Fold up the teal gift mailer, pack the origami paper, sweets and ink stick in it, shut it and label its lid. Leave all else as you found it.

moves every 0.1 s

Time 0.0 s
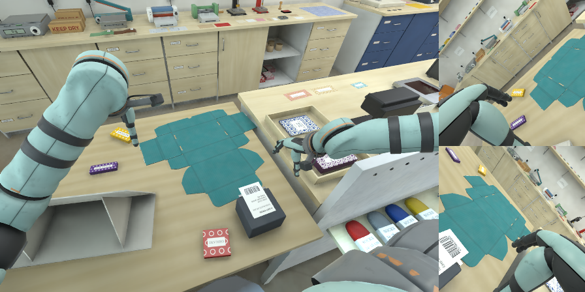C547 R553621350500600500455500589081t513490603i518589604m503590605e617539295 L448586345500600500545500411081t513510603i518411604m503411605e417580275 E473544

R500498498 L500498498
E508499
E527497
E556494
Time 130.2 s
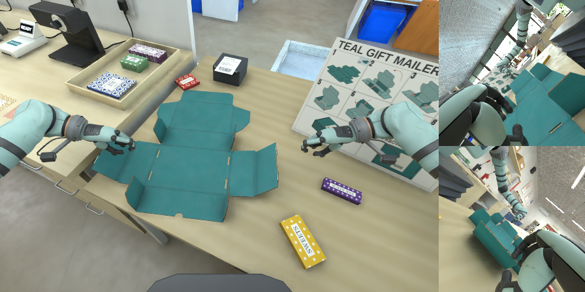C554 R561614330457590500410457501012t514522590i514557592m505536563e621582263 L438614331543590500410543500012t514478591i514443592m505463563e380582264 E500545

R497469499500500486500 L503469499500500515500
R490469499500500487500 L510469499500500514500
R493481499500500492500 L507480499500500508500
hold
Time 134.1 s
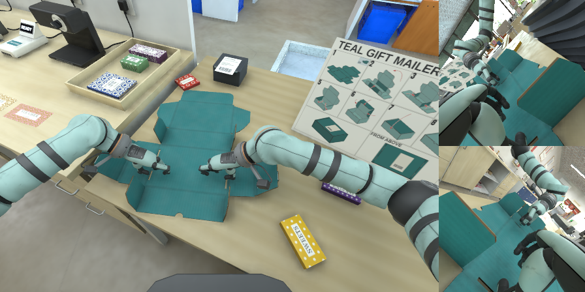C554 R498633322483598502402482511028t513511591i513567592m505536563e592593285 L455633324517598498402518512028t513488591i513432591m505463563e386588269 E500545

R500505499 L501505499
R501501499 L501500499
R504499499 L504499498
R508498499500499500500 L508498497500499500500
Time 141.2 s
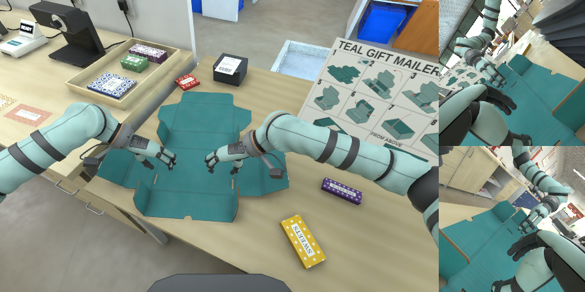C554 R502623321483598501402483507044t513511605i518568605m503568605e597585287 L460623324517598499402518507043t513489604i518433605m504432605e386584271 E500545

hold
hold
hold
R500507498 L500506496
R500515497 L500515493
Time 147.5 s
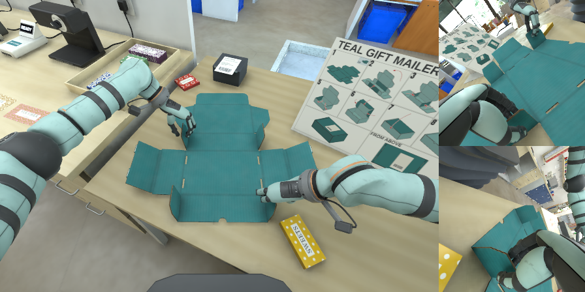C554 R533623302500595531400500500015t513525604i518552605m503553605e623576263 L471623354500598483400500500015t513475605i518447605m504447606e417575299 E500545

Rt500504500i500496500m500495500 Lt500495500i500506500m500506500
Rt500503500i500495500m500495500 Lt500495500i500506500m500506500
Rt500503500i500495500m500495500 Li500506500m500506500
Rt500503500i500495500m500495500 Lt500495500i500506500m500506500
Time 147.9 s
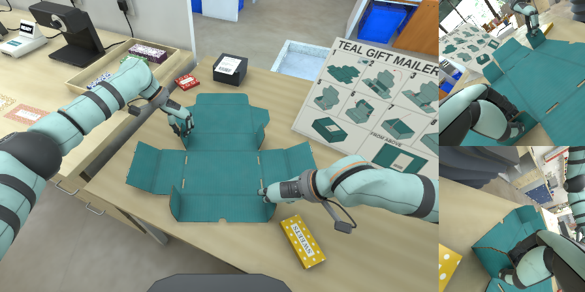C554 R533623302500595531400500500005t513530604i518547606m503547605e623576263 L471623354500598483400500500003t513470605i518453606m503454606e417575299 E500545

Rt499504500i500495500m500495500 Lt500495500i500505500
Rm500496500 Lt501493498i500505498m500503498
Rt500505498i500496498m500499499 L499499499t502482492i499511494m500506496
Rt502517493i499489494m500496497 Lt504471484i498517490m501510493
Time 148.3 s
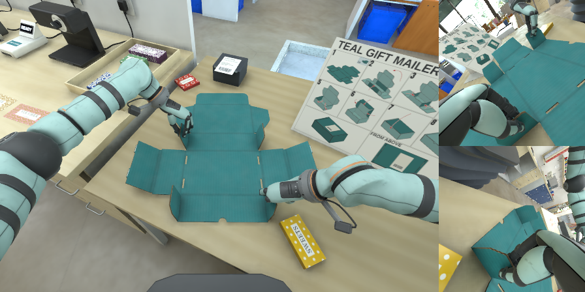C554 R533623302500595531400500500000t513531605i518544606m503544606e623576263 L471623354500598483400500500000t513468605i518457605m503456606e417575299 E500545

Rt504527486i498482490m501492495 Lt504470483i498518489m501511493
Rt504529484i498480489m501491494 Lt504470484i498519490m501512494
Rm501491495
hold
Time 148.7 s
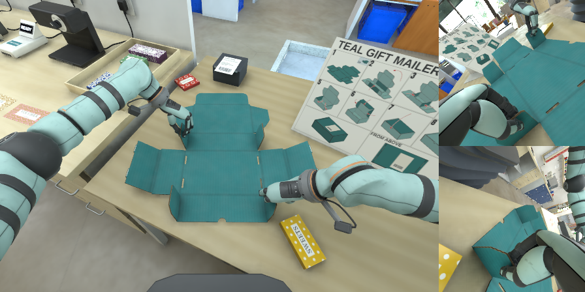C554 R533623302500595531400500500000t513533604i517543605m505543604e623576263 L471623354500598483400500500000t513467604i517457605m503456605e417575299 E500545

hold
Rt504527485
R500498499500501500500 L499498499500500499500
R500498500500505505500 L499498499501500494500
R501498500499510511500 L498498498502500489500
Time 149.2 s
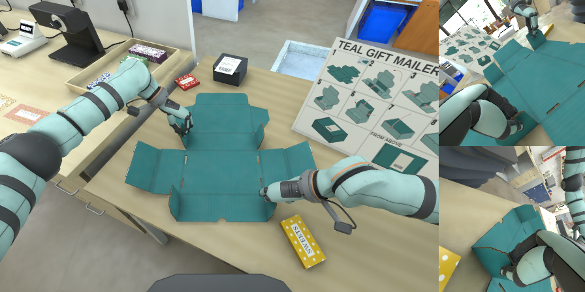C554 R533623302497595530400496504000t513533604i517543605m505543604e624576261 L471623354504598483400504501000t512467604i517457605m502457606e417576298 E500545

R501498499500512514500 L498498497502500486500
R501498500500512514500 L498499497502500486500
R501498502497511513500m499489494 L498499495505502488500
R501498505494511513500 L499498494508503488500
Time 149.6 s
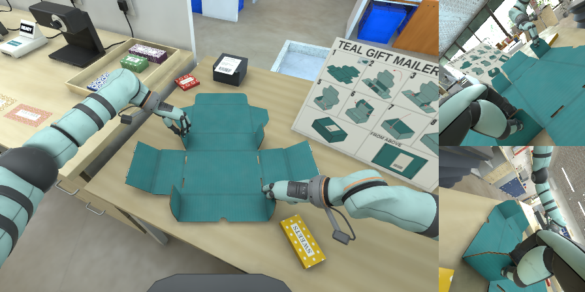C553 R533623303483594529405476522000t512534603i517542605m506545605e627580252 L471623354523596488403524503000t513466604i517457605m502457606e413582295 E500545

R500498506493511513500m498487492 L499498494509505488500
R500498505493510513500 L499498493509508489500
R500498505493510513500t508526486i499483491m497485491 L499499492509511490500
R500498506493510512500e497511492 L500499492509512490500
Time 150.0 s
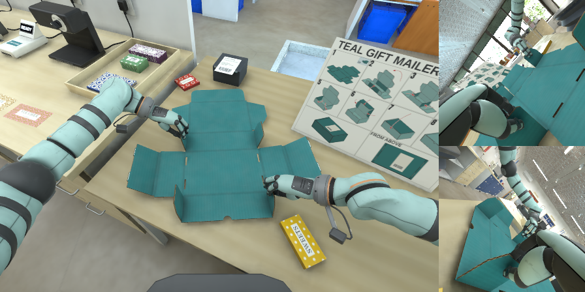C554 R533622305468592522417462540000t508535603i517540604m504547606e627582247 L471623351538592497409538518000t514466604i517456606m502458605e411587291 E500545

R500498508490506509500t512526486i499485492e498502504 L501499492511512492500t502472484i498522488m502510493
R499498509487502507500 L501500491512512495500
R498498510486500507500t514527486i499487493 L501501490513513496500m502508494
R499499511486500506500 L501502489514513496500t500471484i498522488m500507495
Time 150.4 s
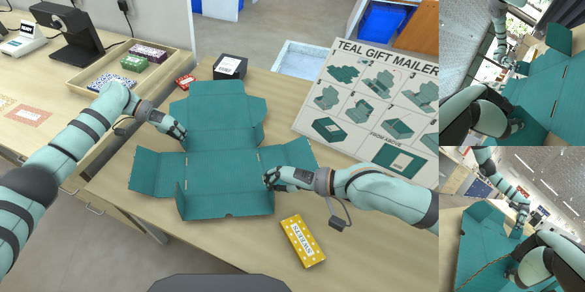C553 R533622309458591507424461552000t506534603i517539604m504547606e627579252 L471622349547588506418540541000t516467604i518455606m504460604e411589290 E500545

R498501512489502504500t515528485 L502503488514510495500i498521489m500506496
R497502512491504502500 L502505488514508495500
R497504513493506499500t516528485 L502507487514506494500
R497506513496506497500 L503507488513503494500t502470484m502506497
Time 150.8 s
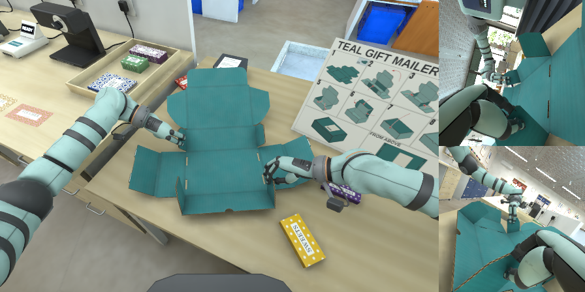C553 R533622314457590496428468561000t506533603i518539603m504547606e626578259 L470622346553582520426534558000t516467604i517455606m502461603e408594285 E500545

R498505509498504498500t517529484m501483490 L504506492508502496500
Rt510527486i498485492m500486493
hold
hold
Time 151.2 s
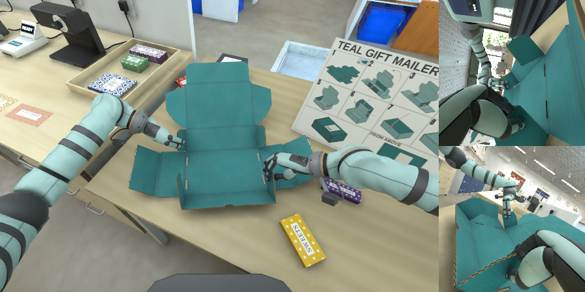C553 R533622316459591495429472564000t503535602i517536602m501547606e625578260 L471623344555579527427531561000t516467604i517455606m503462603e406597282 E500545

R499503500i499489493m503486492
L505505498498501499500
R504504501501494501500 L506504499494497500500
R508504503502489503500 L506503500490494502500
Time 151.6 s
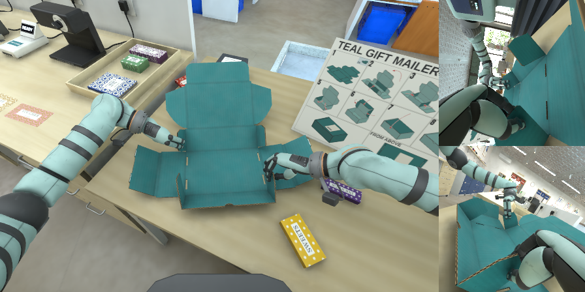C553 R534622316459591494427471562000t502535601i517536602m501546606e625577261 L471623344554580526425533558000t516467604i517455605m503461604e407597281 E500545

R506504505501493501500 L505504497496496501500
R502504507499499497500e497496510 L505505492506499498500
R498504508497497494500t515526487e493494518 L503506490510501497500
R496505509496491491500 L503508491509502497500
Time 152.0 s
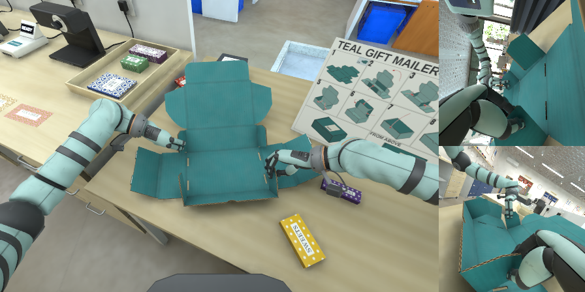C553 R535623319462592490422474557000t502535601i517536602m501547606e624575265 L471623342554578532423530556000t516466604i517455605m503461604e404600277 E500545

R497505509497486490500 L504508491508498500500
R497505508498484490500 L505509491508492504500t501471484m501507495
R497504508498483491500 L505509492507489505500
R498505508499482492500 L505510492507487505500
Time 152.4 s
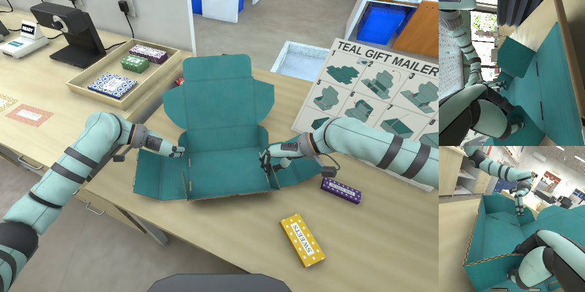C553 R534625322479595479409488539000t503535601i517536602m501546606e617575276 L472625339547575547416520551000t515466604i517455605m503460604e402605269 E500545

R498506508500482493500 L505510493506486505500
R498506507500482494500 L504510495505485505500
R498506507500481495500 L504510496504485506500
R498507506500481495500t515526487i499486492m503486492 L504510496502485506500
